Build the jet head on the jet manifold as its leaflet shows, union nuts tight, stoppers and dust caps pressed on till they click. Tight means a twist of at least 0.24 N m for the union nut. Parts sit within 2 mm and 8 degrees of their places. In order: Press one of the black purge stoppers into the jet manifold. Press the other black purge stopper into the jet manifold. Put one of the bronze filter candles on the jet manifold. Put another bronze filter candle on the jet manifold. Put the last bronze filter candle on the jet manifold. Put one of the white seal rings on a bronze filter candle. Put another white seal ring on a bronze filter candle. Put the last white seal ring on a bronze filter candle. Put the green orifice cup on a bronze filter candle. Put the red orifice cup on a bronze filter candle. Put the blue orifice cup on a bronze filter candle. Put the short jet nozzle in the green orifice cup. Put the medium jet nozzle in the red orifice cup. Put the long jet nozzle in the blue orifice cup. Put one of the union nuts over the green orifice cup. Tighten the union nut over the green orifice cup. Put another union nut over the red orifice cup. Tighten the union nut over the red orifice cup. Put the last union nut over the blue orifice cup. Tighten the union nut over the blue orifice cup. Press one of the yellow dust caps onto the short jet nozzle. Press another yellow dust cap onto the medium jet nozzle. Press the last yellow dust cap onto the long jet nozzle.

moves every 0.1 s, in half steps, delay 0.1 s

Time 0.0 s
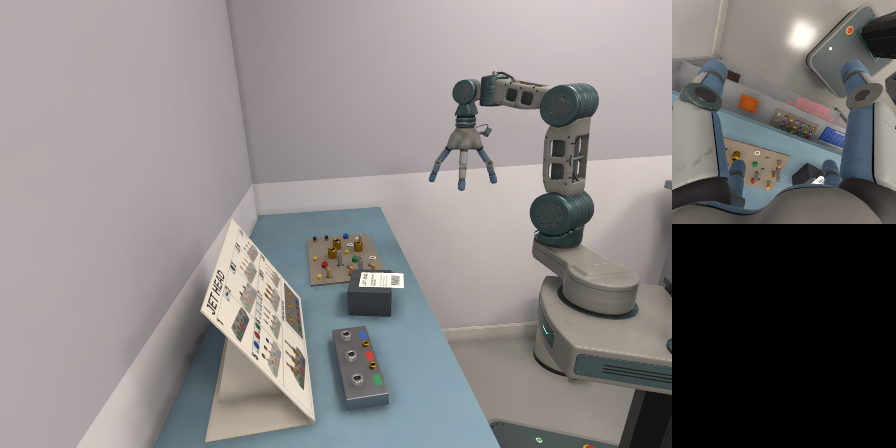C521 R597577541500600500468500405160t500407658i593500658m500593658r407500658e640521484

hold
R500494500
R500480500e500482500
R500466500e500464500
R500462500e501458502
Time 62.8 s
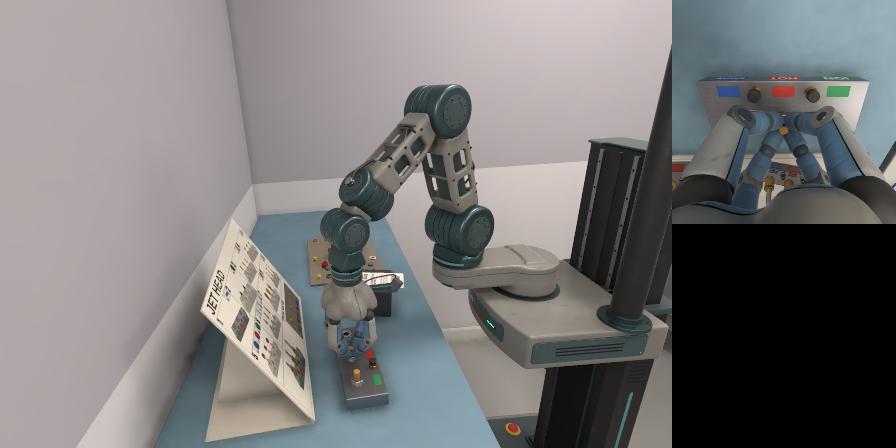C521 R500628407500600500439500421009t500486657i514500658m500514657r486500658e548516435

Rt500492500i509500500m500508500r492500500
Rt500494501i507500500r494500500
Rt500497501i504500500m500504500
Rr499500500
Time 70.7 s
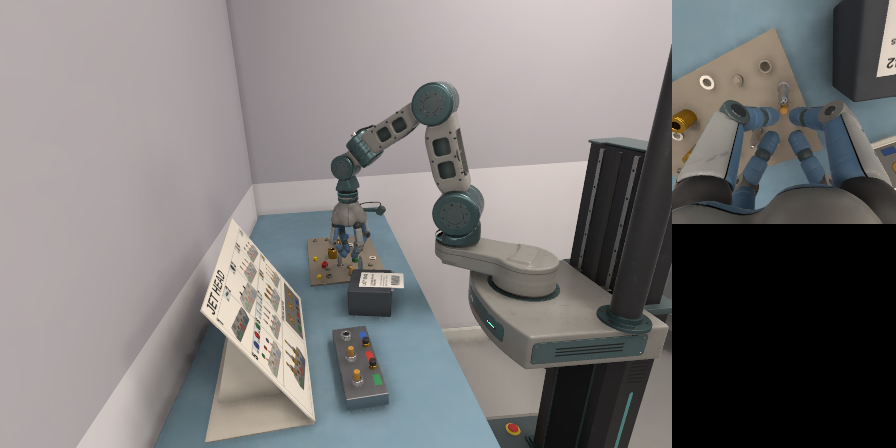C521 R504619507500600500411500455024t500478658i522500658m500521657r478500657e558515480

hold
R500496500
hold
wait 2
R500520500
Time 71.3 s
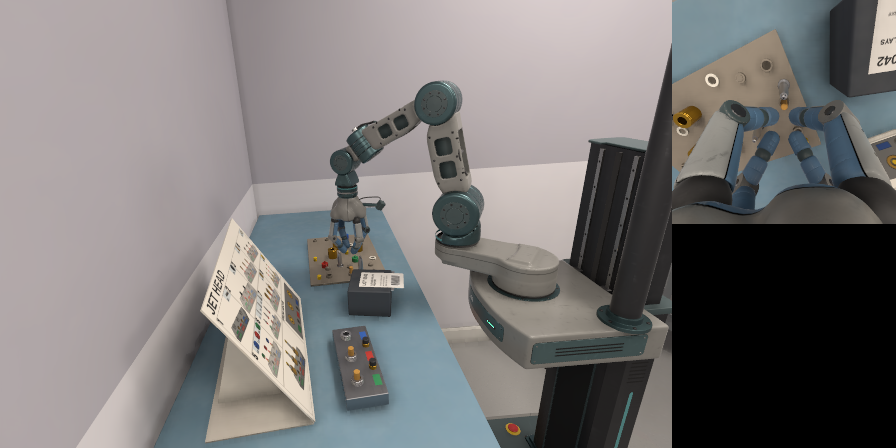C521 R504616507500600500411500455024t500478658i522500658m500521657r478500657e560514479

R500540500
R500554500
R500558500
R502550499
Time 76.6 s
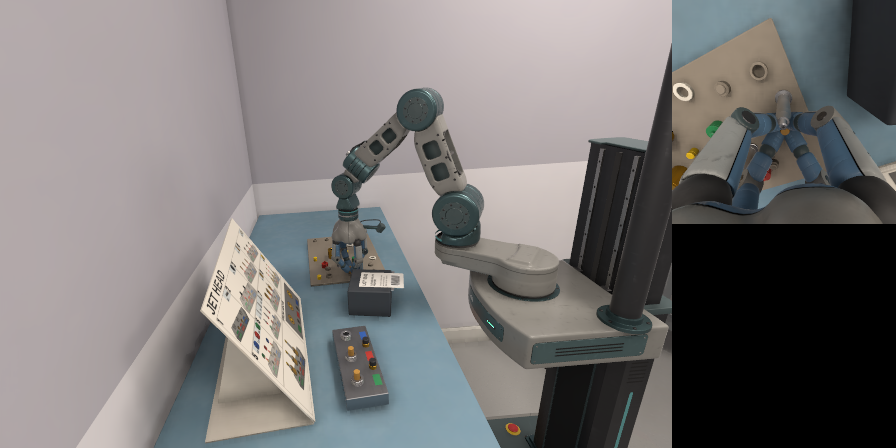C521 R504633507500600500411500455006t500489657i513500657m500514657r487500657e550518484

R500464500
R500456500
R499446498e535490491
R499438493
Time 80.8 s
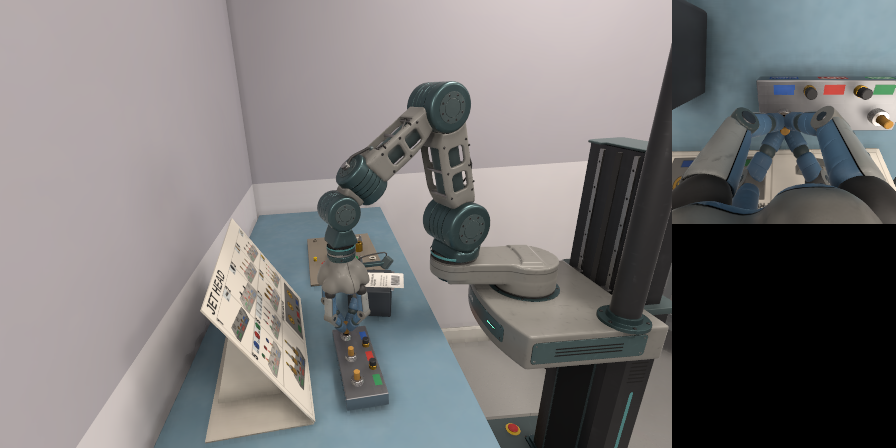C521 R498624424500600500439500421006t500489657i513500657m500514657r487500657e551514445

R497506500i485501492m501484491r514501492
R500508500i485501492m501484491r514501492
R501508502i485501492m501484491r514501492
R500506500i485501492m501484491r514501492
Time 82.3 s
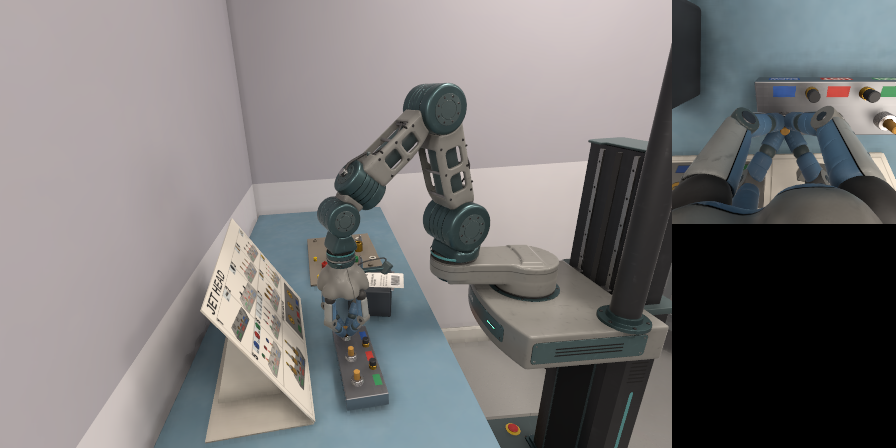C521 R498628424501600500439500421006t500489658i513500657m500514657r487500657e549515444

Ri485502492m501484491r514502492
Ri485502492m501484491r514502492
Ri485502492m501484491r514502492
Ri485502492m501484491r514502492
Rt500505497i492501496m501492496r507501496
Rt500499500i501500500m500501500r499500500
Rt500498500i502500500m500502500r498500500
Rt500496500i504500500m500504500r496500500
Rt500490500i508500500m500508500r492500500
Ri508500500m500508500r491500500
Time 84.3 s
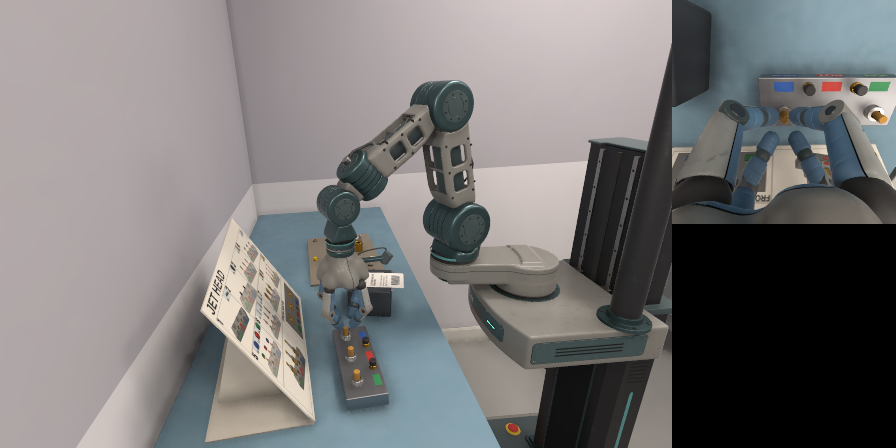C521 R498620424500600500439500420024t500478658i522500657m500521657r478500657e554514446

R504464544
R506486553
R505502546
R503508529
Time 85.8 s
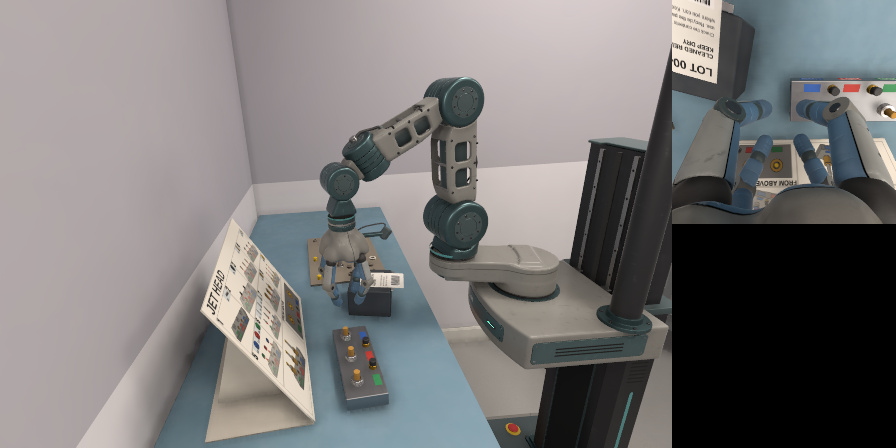C521 R500612436500600500439500421061t500459663i544500664m500539663r456500664e560513453

Rt500467493i546500477r456500482
Rm500517495r480500488
Ri511500491r490500492
Rr492500493
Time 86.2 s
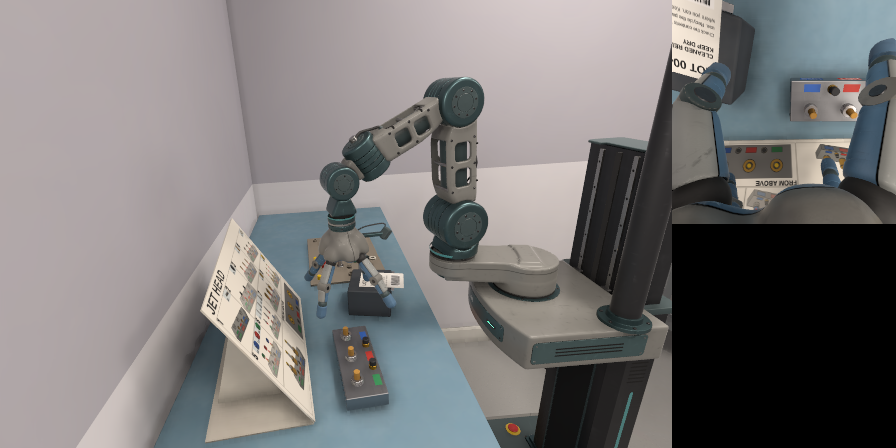C521 R500612436500600500439500421160t500409658i619500643m500592658r386500646e560513453

R500500513500502500500t500512500m500489500r492500493
R503502537500504500500m500488500
R507504563500506500500t500511500m500489500
R508504580500508500500t500511499m500490499
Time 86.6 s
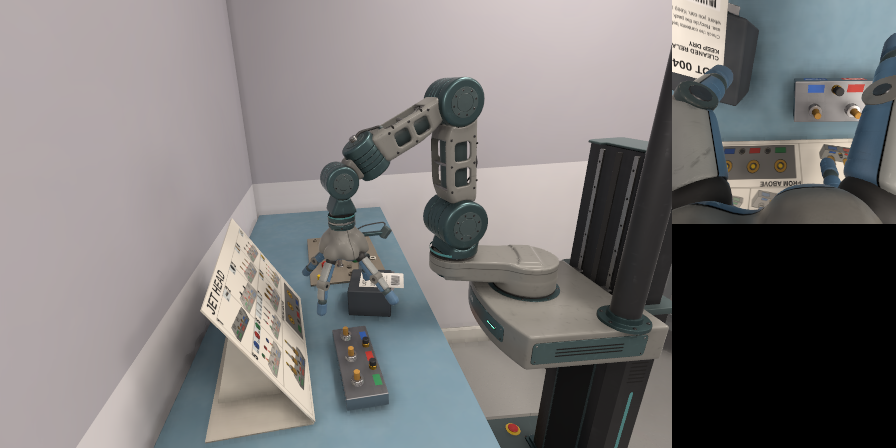C521 R500613440500600500438500421150t500417658i625500638m500585658r377500639e561513455

R510504592500510500500t500511500m500489500
R511506602500512500500t500512500m500489500
R513506607500512500500t500512500m500489500
R513506607501512502500t500512500m500489500
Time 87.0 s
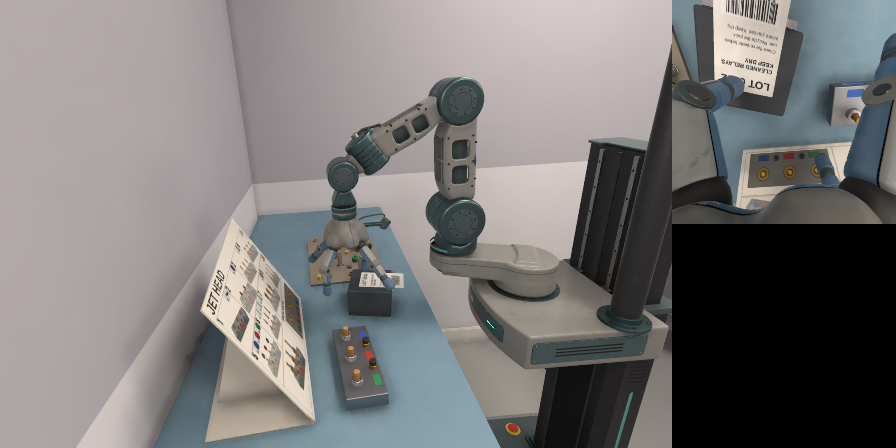C521 R501614459500600499433500426125t500429658i625500638m500573658r376500638e564513462

R512506609503512500500t500512500m500489500
R512506609502512499500t500512500m500489500
R512506609500512500500t500512500m500489500
R510506607501510502500t500512496m500488500
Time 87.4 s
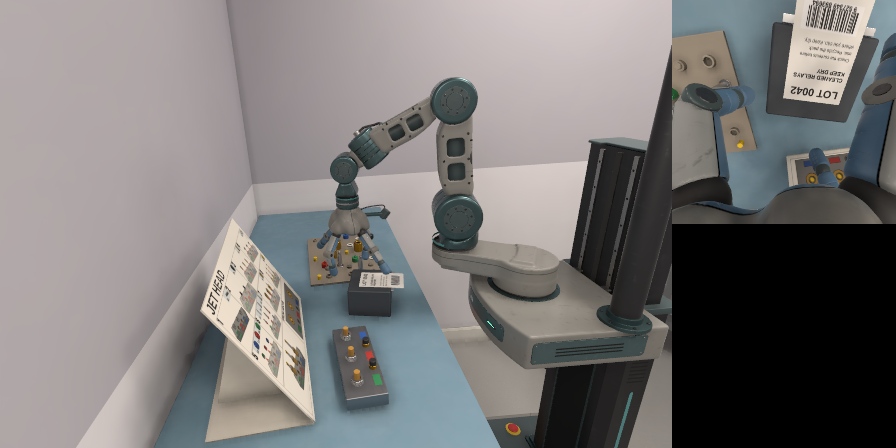C521 R504615482500600500427500432097t500444658i625500638m500561658r376500638e565513469

R512506606501510502500t500512486m500488500
R512508606502512499500t500511480m500488491
R512508609502512499500t500512475m500487481
R512508609501512502500t500511482m500488474
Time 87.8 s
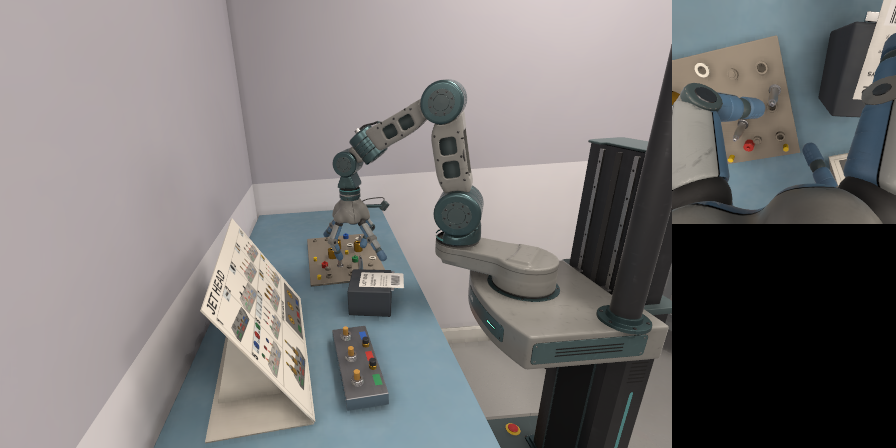C521 R506616504500600499422500438068t500460645i625500638m500547657r376500638e562514479

R510508607501512502500t500510490m500488477
R510508607501512502500t500502497m500489485
R510508607503512500500t500501499m500501500
R512508606503512500500t500503498i497500502m500499500r502500502
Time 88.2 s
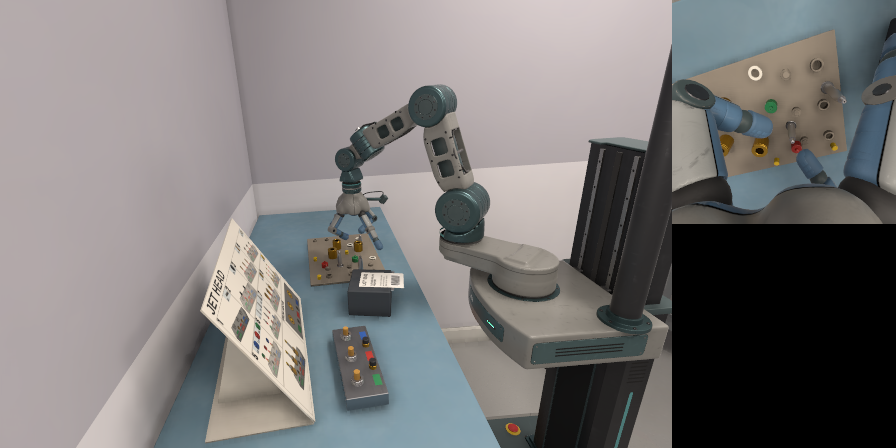C521 R508618528500600499417500445041t500472628i625500638m500532630r376500638e559517491

R512510606500512500500t500501499i499500501m500497497r501500500
R512510609501512502500t500502499i497500503m500492493r503500503
R512512606501512502500t500503498i494500505m500490492r505500504
R511512602503510500500t500501500i501500499m500498499r499500499
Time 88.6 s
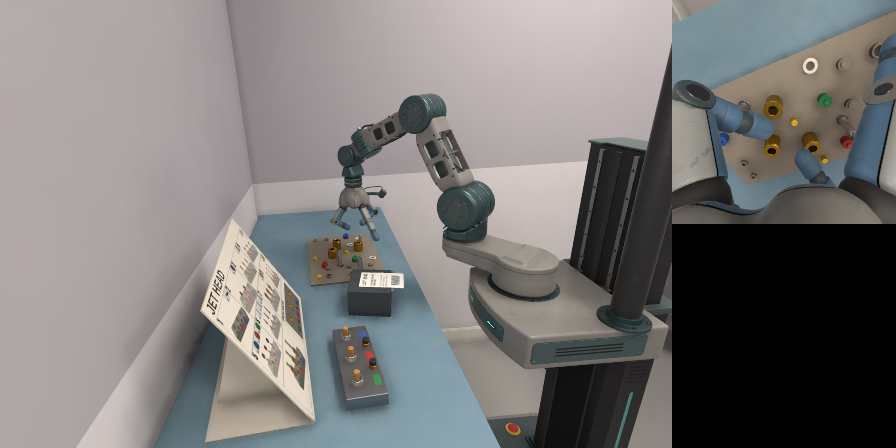C521 R511620550500600499412500452037t500473627i623500639m500529628r377500639e556523505

R508512593503510500500t500502499i499500501m500498499r501500500
R507510579501508502500t500500501i504500496m500502503r496500496
R507508557501506502500
R505506540503504500500
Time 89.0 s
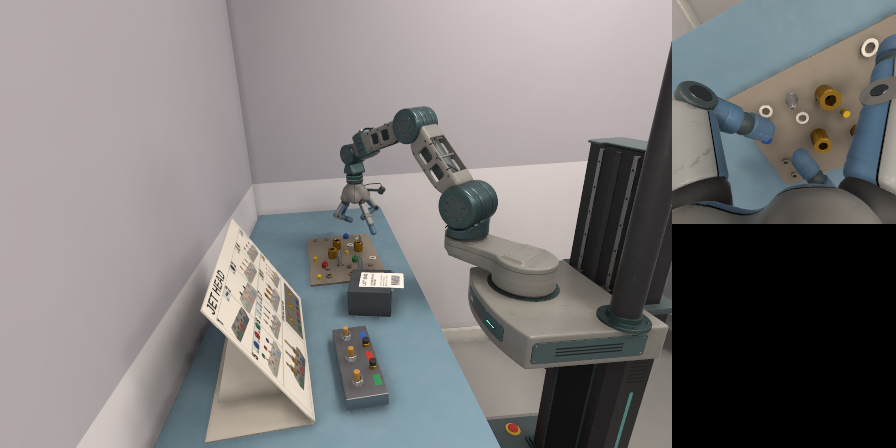C521 R513623570500600499409500459031t500475627i622500640m500525626r379500640e554532517

R501504523r499500499
R499502508501502502500
hold
R500500500500500500500
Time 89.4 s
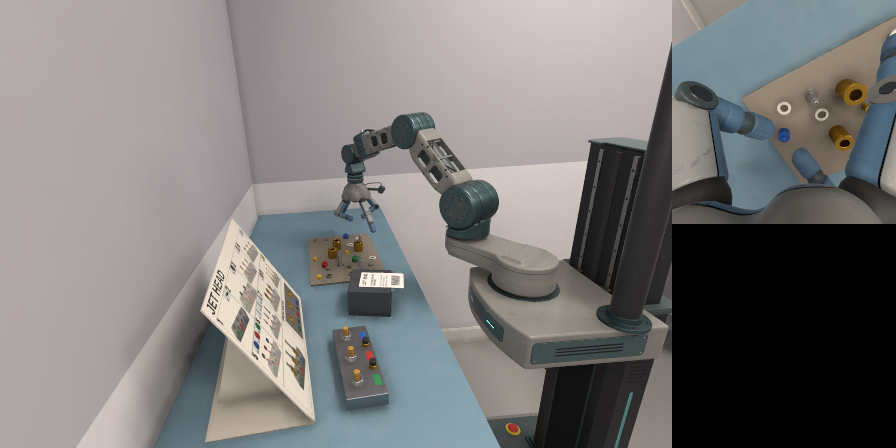C521 R513624576500600500408500461032t500474628i624500638m500526627r376500638e554535521

hold
hold
hold
hold
R499498498
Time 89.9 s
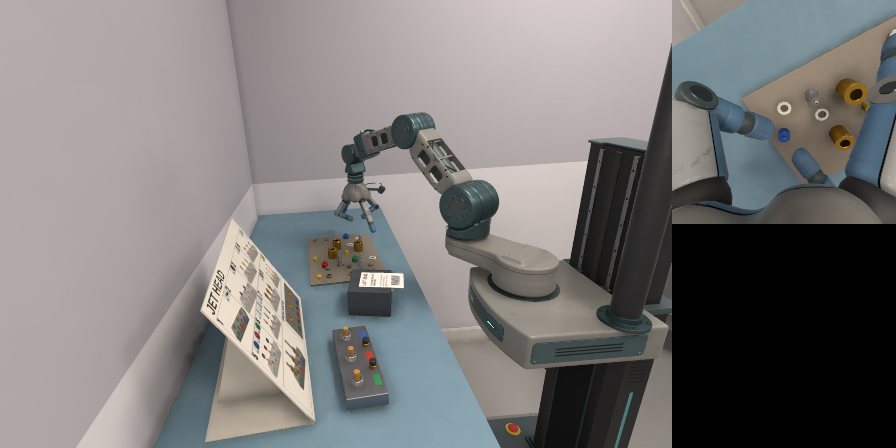C521 R513624576500600500408500461032t500474628i624500638m500526627r376500638e554535521

hold
hold
hold
R500524500499504498500
R500548500496508498500
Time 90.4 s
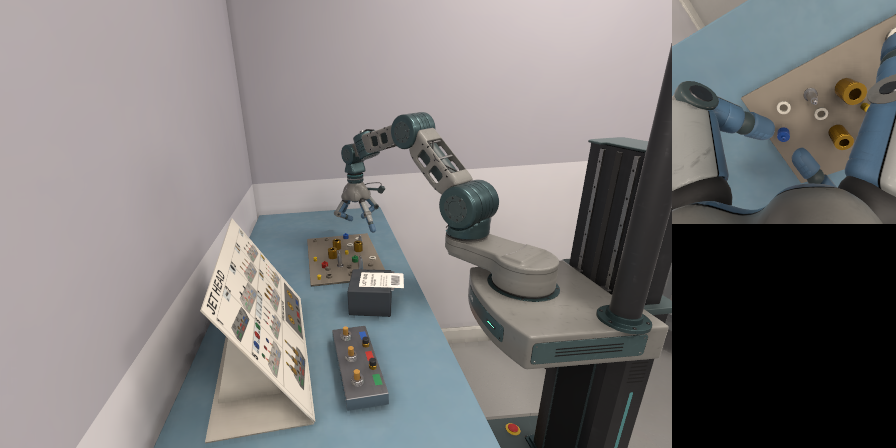C521 R513624576500600500408500461032t500474628i624500638m500526627r376500638e553535521

R500564500496508498500
R502566499497506500500
R502556499
R500540500500500500500
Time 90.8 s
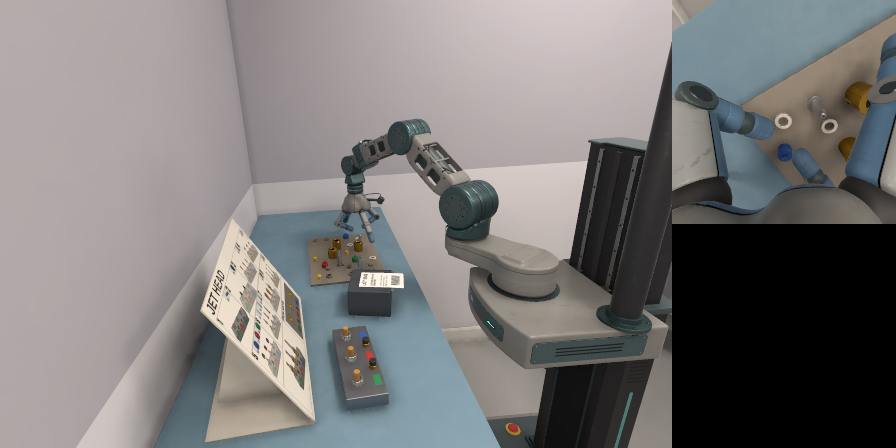C521 R513636576501600497406500465032t500474628i624500638m500526627r376500638e551540525

R500524500500498500500
R499514498500496500500
R502510499500496500500
R500510500500496500500
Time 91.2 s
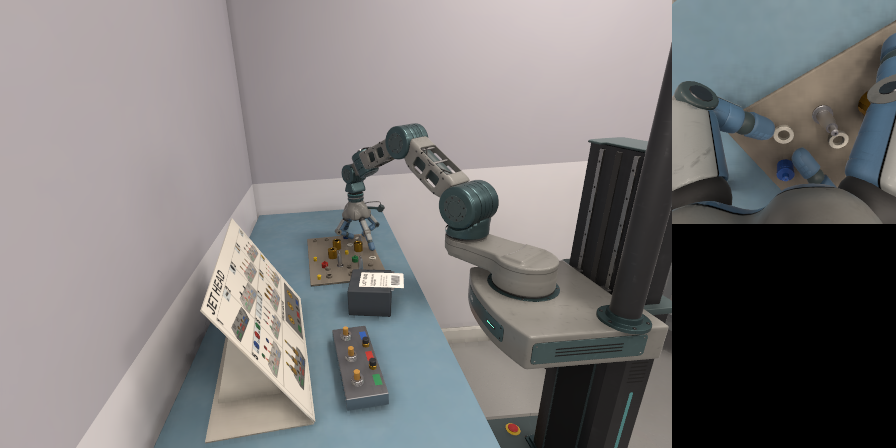C521 R513642576501600497407500464032t500474628i624500638m500526627r376500638e550543526

R500510500500494500500r499500499
R500510500i499500501r499500499
R500508500500496500500r499500499
Ri499500502
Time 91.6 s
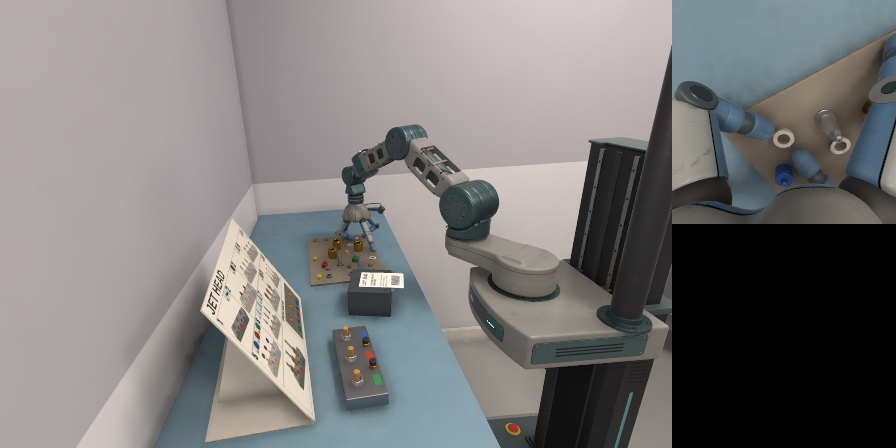C521 R513643576501600497408500462032t500474628i625500636m500526627r374500636e550544527

hold
hold
Rt500505500m500495500r502500503
hold
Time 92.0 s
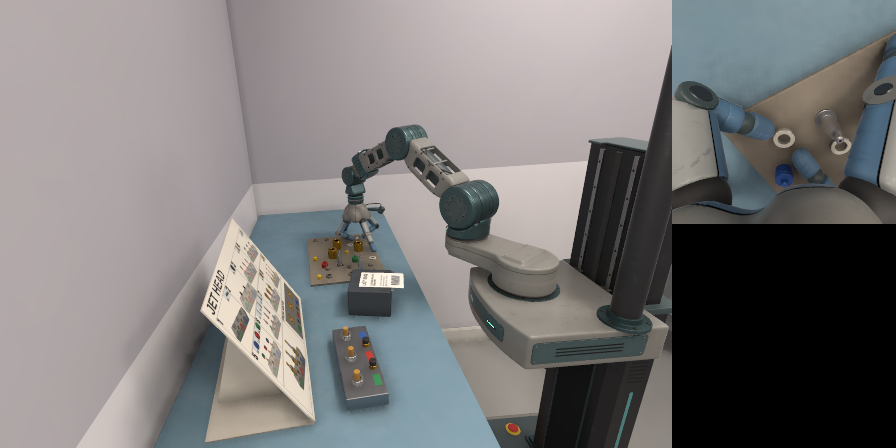C521 R513643576501600497408500461032t500474628i626500636m500526627r374500636e550544527

Rt500505500m500495500
Rt500505500m500495500
Rt500505500m500495500
Rt500505500m500495500r502500502
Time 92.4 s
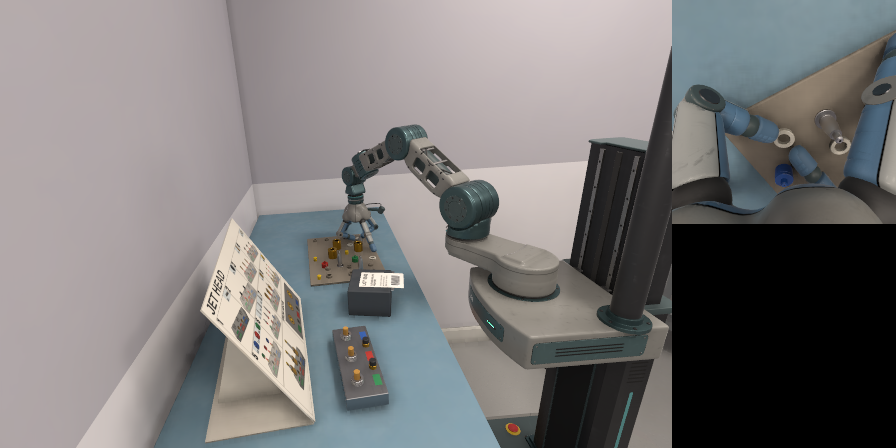C521 R513643576501600497408500461021t500480628i626500636m500520627r374500636e550544527

Rt500505500m500495500
Rt500500499m500499500
Rt500501498i497500503m500498498r503500503
Ri493500506m500497497r507500506
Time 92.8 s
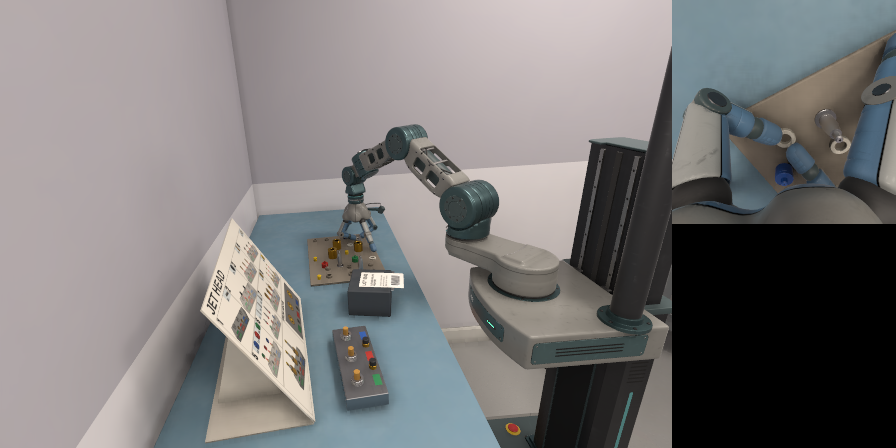C521 R513643576501600497408500461014t500484628i626500636m500517628r374500636e550544526

Rt500502498i493500507r507500507
hold
Ri494500506
Rt500502499i493500507
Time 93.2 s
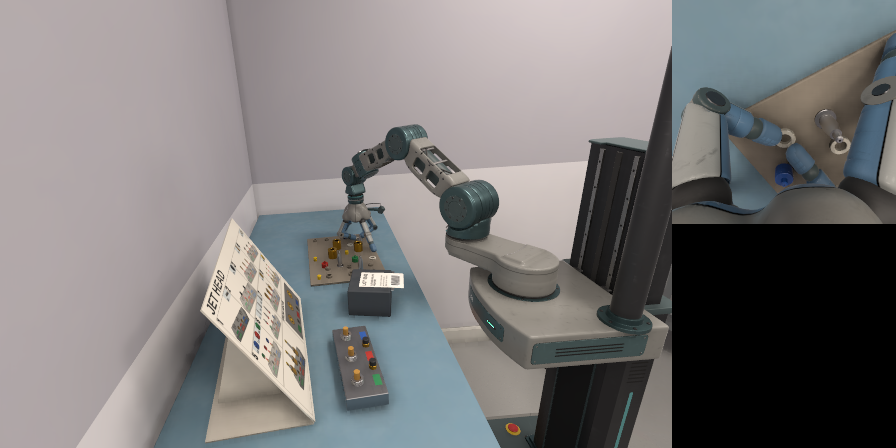C521 R513643576501600497408500461014t500484627i625500637m500517627r375500637e550544526

hold
Rr507500507
R502506499
R502504499
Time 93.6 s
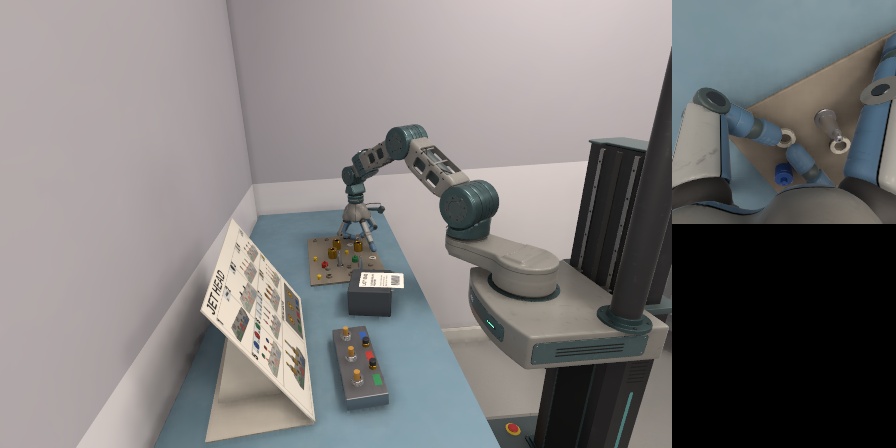C521 R513643576501600497408500461014t500484627i625500637m500517627r375500638e550544526

R502504499
R500502500i493500507r508500506
R500502500
R500500500i492500506r507500506
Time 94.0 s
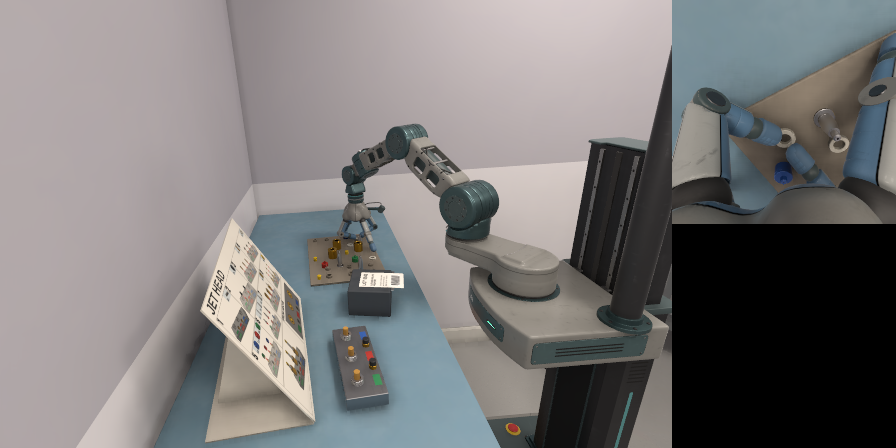C521 R513642576501600497408500461014t500484627i623500639m500517627r378500640e550543526

R502500499
R502498499i493500506r507500505
R500492500
R500486500i493500505r507500505
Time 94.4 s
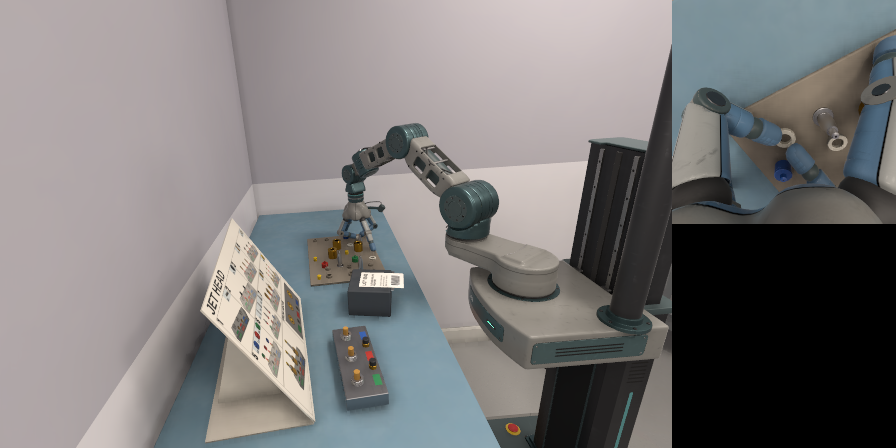C521 R513641576501600497408500461014t500484627i619500643m500517627r382500643e550543526

R500482500i493500505r507500505
R500480500i495500504r507500505
Ri493500505r507500505
R500496500r507500504
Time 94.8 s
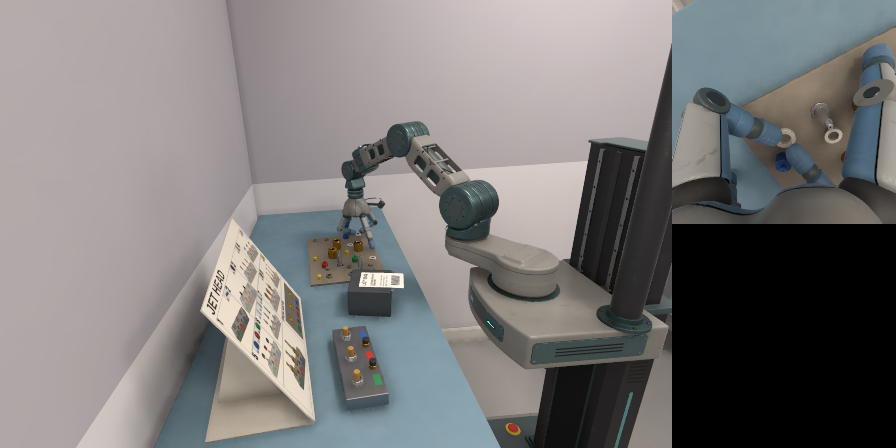C521 R513638576501600497408500460014t500484627i612500648m500517627r390500649e551541525

Ri499500501r506500504
hold
hold
R500482500i503500498r501500500
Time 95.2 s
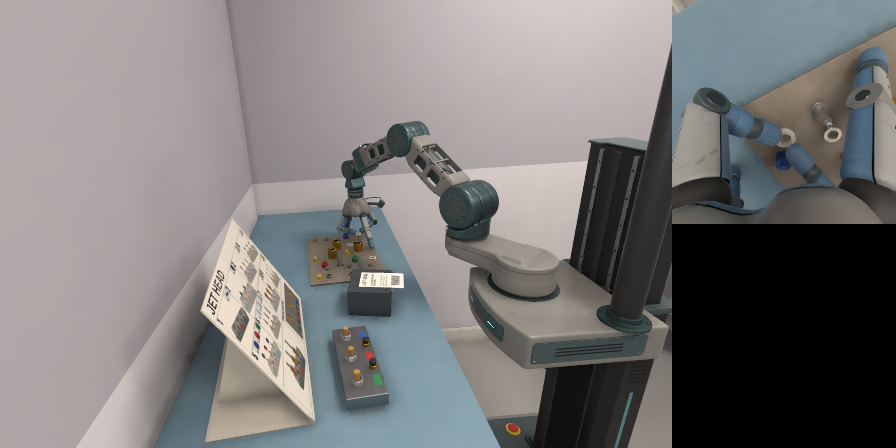C521 R513638576501600497408500460014t500484627i609500650m500517627r396500653e551541525

R499462498i504500497r498500498
R500444497t500501499i505500496m500498499r496500497
R499438490r494500496
R498442464i504500497r494500497
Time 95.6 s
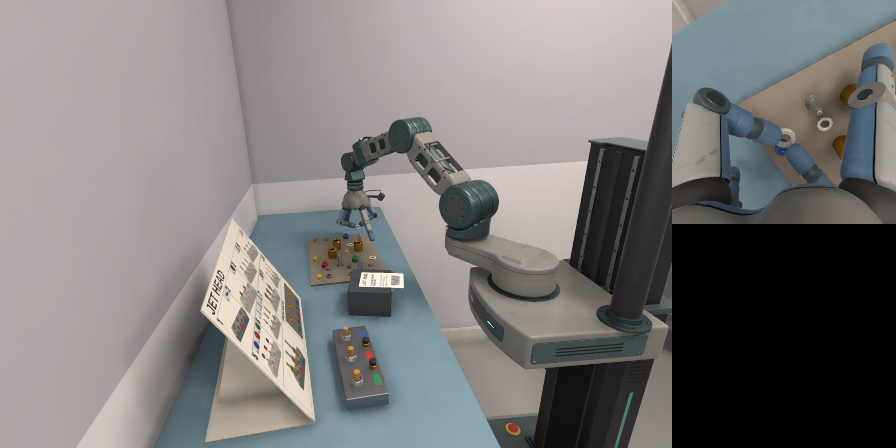C521 R513629575501600497408500460014t500484627i613500647m500517627r395500652e552538523

R495454436i503500497m500499499r494500497
R493466409i503500497r495500497
R492476396
R493486387t500501500i498500501r497500498e518454432
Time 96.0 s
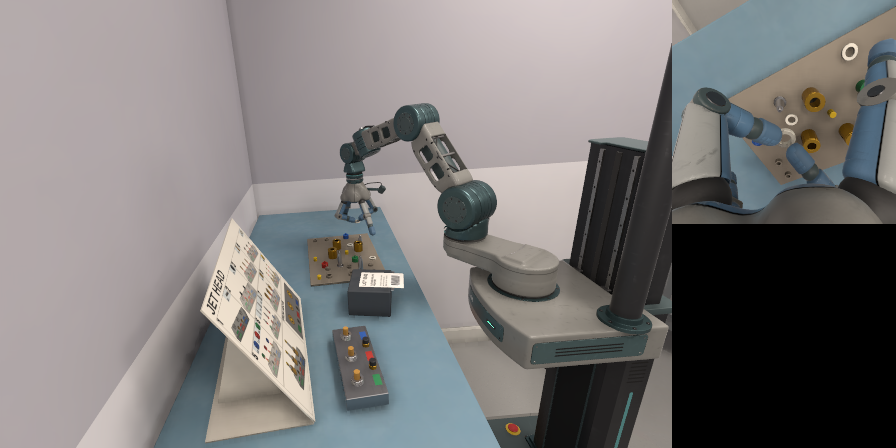C521 R512620561501600497408500460014t500484627i617500644m500517628r388500648e554528513

R495492386500500500500
R494496389i498500502
R492498386r497500497
R492500386r496500496
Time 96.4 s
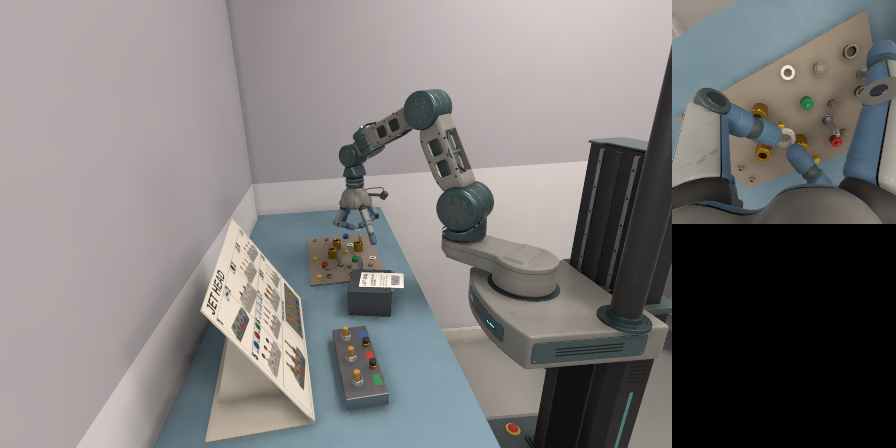C521 R511618537500600498408500461014t500484628i615500645m500517628r385500646e558519498

R493500387
R493500387
R492500386
R493500387
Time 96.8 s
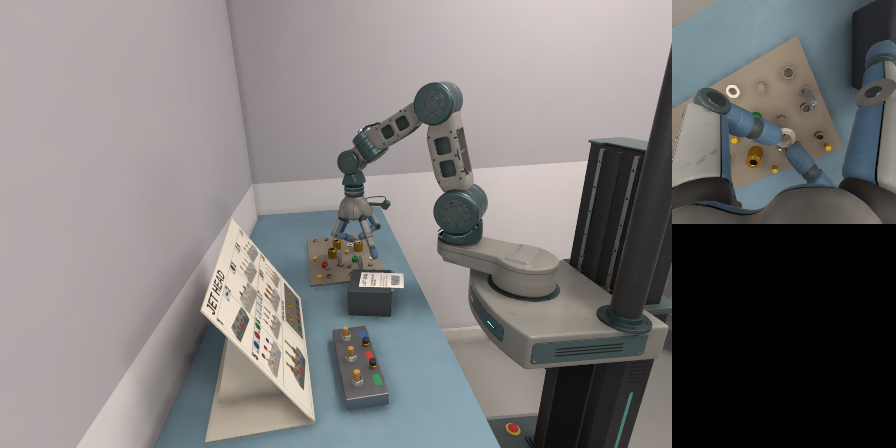C521 R510619513501600498408500461014t500484628i615500646m500517628r381500643e561515484

R493498387500500500500
R493498387i501500499
R493500387
R492500389
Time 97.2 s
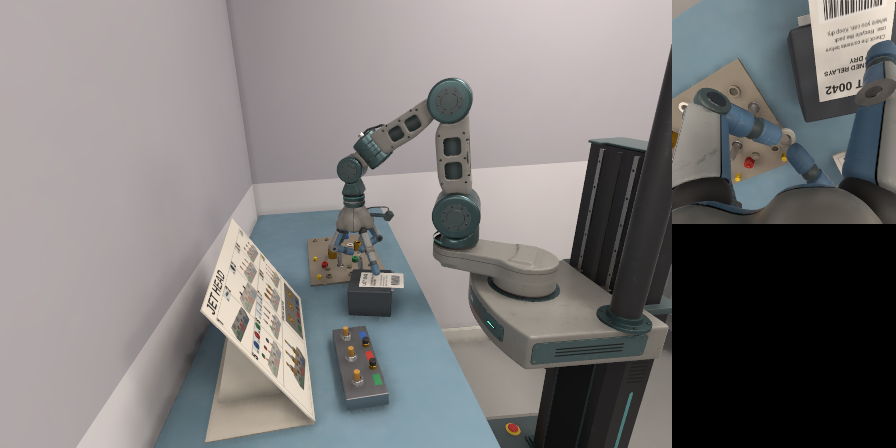C521 R508618489500600499408500461014t500484628i615500646m500517628r381500643e565513472

R492500389
R492500386
R492500386500498500500
R493500387
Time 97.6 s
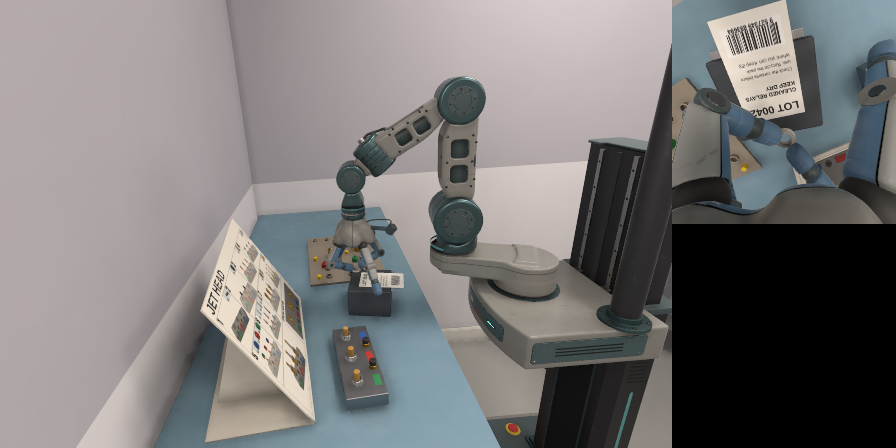C521 R507618465500600499408500461014t500484628i616500645m500517628r381500643e566513462

R493500387
R493500387
R493500387
R493500387
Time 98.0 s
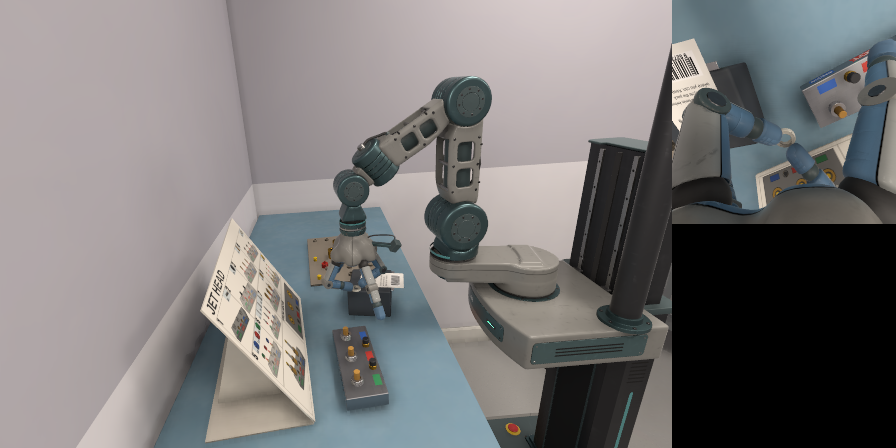C521 R505618441500600499408500460014t500484628i616500645m500517628r381500643e564513453

R492500389
R492500389
R493502387
R494504389
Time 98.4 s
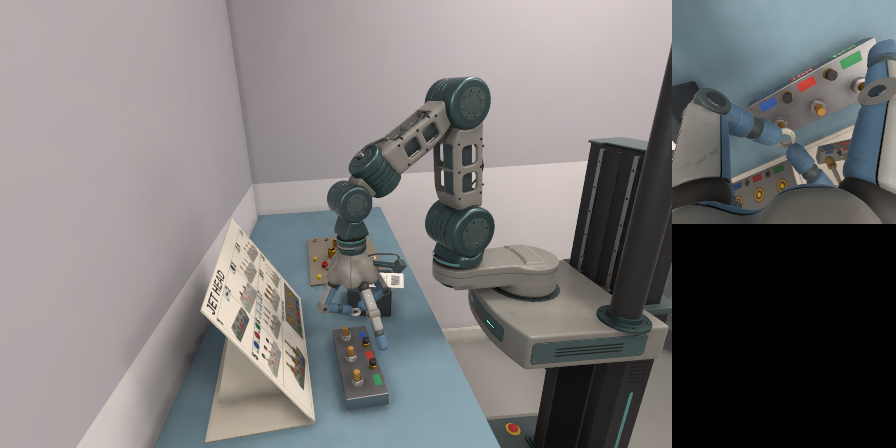C521 R504618417501600499408500460014t500484628i616500645m500517628r381500643e559513442

R492506396501500502500
R493506419
R496508443
R498510457
